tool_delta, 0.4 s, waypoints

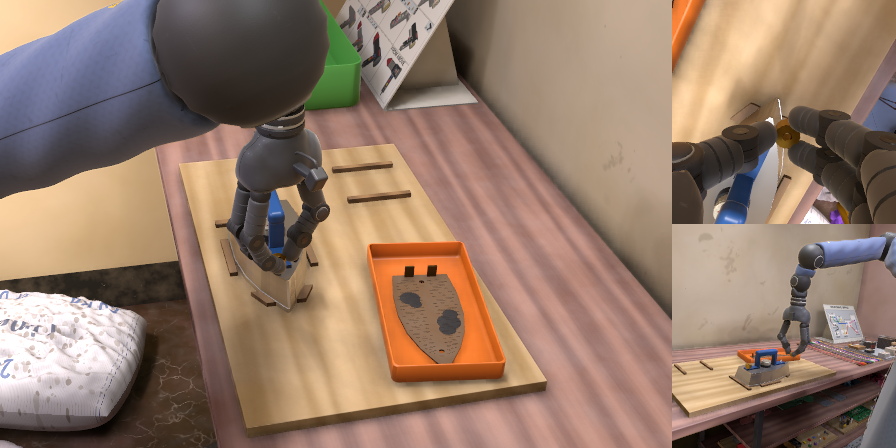R -49 717 1065, 0 100 0, -82 0 -57, 8, tips 0 -17 176, 15 13 178, -15 14 178. Base. Camera 830, 2 53 85, 100 -3 0

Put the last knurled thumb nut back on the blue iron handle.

R468484470500500470492t500508497i500495498m500492497 B500500500
